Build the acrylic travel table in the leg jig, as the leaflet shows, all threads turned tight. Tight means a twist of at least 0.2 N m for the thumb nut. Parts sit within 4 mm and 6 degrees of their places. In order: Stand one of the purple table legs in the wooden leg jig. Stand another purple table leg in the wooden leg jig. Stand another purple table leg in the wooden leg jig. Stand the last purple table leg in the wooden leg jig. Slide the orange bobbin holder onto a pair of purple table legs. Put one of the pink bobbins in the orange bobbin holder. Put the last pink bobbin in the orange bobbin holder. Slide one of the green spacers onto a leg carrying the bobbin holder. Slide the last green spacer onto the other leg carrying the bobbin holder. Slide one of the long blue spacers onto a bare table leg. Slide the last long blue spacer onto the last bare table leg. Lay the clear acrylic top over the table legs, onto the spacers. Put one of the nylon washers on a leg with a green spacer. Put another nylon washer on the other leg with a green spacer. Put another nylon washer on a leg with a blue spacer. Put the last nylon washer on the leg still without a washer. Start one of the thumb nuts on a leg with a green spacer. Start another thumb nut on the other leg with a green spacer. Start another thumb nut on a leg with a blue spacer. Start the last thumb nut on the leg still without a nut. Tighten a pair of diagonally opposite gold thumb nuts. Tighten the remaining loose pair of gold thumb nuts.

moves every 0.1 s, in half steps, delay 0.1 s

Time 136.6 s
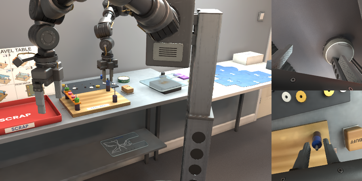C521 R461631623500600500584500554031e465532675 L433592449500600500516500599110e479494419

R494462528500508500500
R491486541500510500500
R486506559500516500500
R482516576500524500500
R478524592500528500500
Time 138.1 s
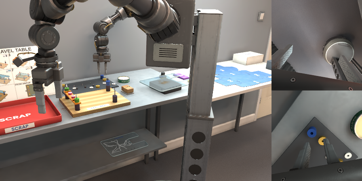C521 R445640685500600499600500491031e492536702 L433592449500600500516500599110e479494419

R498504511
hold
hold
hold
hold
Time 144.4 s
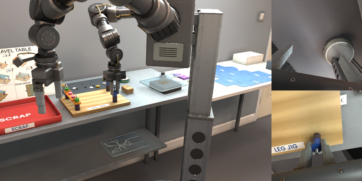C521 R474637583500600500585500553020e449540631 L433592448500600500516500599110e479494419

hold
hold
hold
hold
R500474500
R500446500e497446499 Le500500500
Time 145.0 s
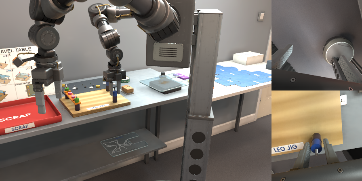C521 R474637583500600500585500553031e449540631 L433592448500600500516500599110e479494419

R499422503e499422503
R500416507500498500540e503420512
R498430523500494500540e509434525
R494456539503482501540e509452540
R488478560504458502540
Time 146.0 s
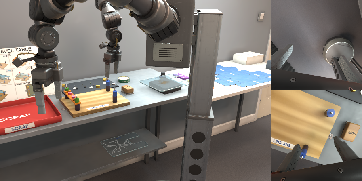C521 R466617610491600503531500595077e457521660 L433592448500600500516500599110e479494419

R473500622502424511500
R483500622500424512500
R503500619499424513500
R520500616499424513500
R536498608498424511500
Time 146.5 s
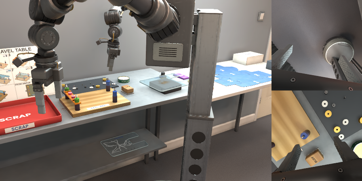C521 R464617640482598493467501594077e489526699 L433592449500600500516500599110e479494419

R546498594497424509500
R544498572495436508500
R534500549495452508500
R518500524498472504500
hold
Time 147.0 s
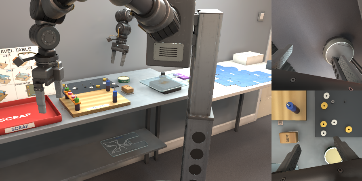C521 R473617657482596481427500569077e522531714 L434592449500600500516500599110e479494419

R500500500
hold
hold
B498500499
B492500497
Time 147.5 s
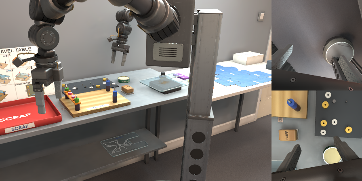C521 R473617657482597481427500568077e522531714 L433592449500600500516500599110e479494419

B482500494
B471500491
B461500487
B452501484
B445501481
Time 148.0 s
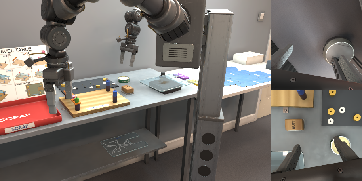C521 R493617657482597482429500571077e545531712 L446592450500600500519500598110e491494419

B439501481
B435501480
L502500499 B433501479
B433501478
B434501478
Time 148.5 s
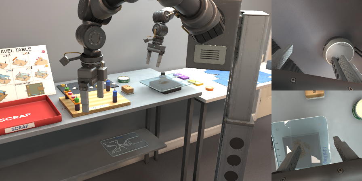C521 R536617654480597483435500576077e591531706 L473592452500600500527500596110e515494417

B437501479
B441501481
B448501483
B456501486
B466501490
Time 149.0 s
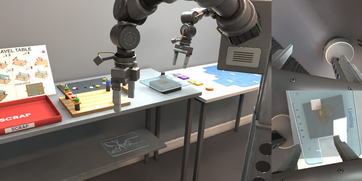C521 R573617649479597485440500580077e631531697 L496592452500600500534500594110e534494414

B476500493
B487500497
hold
hold
hold
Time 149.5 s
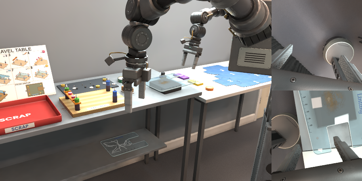C521 R580617648479597485441500581077e639531695 L500592452500600500535500594110e539494413

hold
L503498498
L503498498
hold
hold
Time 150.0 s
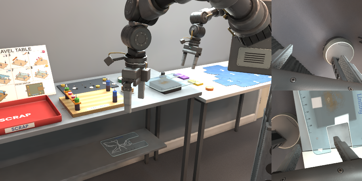C521 R580617648479597485441500581077e639531695 L500592451500600500535500594110e539494413

R496520500
R496542500
R496564500
R494574502
R492566503
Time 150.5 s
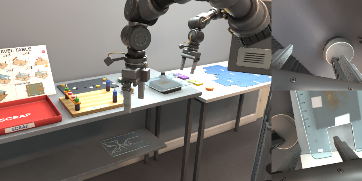C521 R579628648479597485441500581077e636536694 L500592451500600500535500594110e539494413

R494548502
R497524499
R500508500
hold
hold
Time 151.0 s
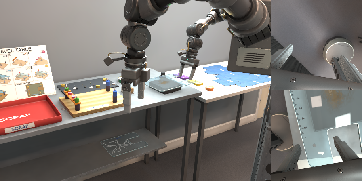C521 R578635648479597485441500581077e634539694 L500592451500600500535500594110e539494413

hold
R498518494
R495536489
R494548487
R492548491e472522494
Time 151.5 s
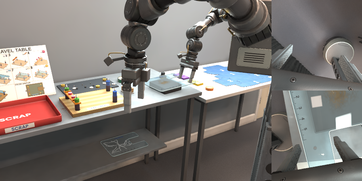C521 R577639646479597485441500581077e632541694 L500592451500600500535500594110e539494413

R493540493
R492528495
R496514498
hold
hold
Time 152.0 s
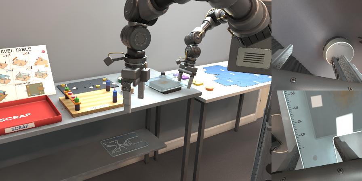C521 R575647645479597485441500581077e627546693 L500592451500600500535500594110e539494413

R502500499500500500490
hold
hold
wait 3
R500488500498500504500
R499478498494500506500
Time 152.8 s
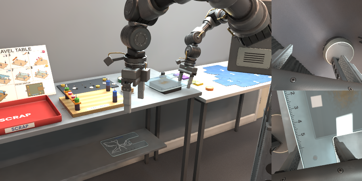C521 R575647645478596484441500581070e628546693 L500592451500600500535500594110e539494413

R499476498490500514500
R496480498485500521500
R496482498483500525500
R496482498483500525500
R496482498483500525500
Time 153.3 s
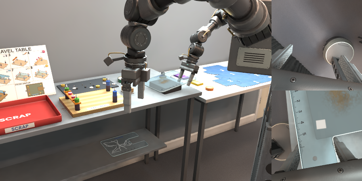C521 R575642644464589473441500580070e642545694 L500592452500600500535500594110e539494413

R495484496483502525500
R495482496483502525500
R496482498483502525500
R497480499483500525500
R497476499483500525500
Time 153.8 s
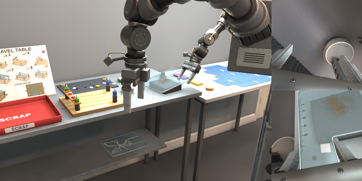C521 R574638644447575461441501581070e653545693 L500592451500600500535500594110e539494413

R497466499487500520500
R497456499491502515490
R499444498495502510490
R499438498498502508490
R499444498
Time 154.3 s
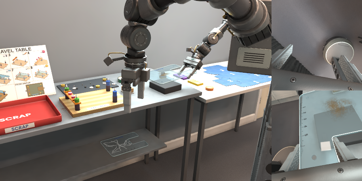C521 R573627644440566456441501581070e662541692 L500592451500600500535500594110e539494413

R499456498
R500474500
hold
hold
hold
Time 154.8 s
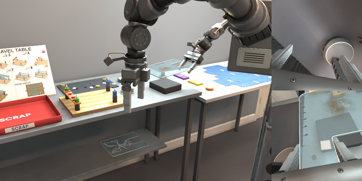C521 R573622644439566456441500581070e664539692 L500592452500600500535500594110e539494413

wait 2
R481496489500500504500
R462496477
R437496465499500506500
R420496456e411522510
R411496450499502506500
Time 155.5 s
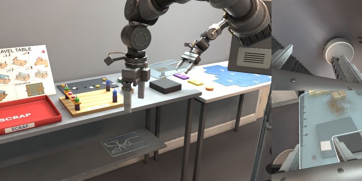C521 R567622640439566456442500581070e657542693 L500592452500600500535500594110e539494413

R411496450
R413496449499502506500
R411494450
R411496450500502507500
R410496449
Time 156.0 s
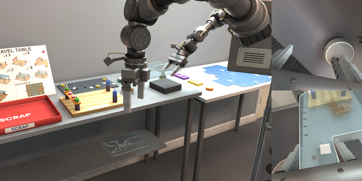C521 R542622626437565456443501582070e626549692 L500592451500600500535500594110e539494413

R410496449500502504500e400514474
R410494449500502504500e400506469
R411494450500502507500e405508463
R411496450500502507500e412514459
R412496452499502506500e417514456
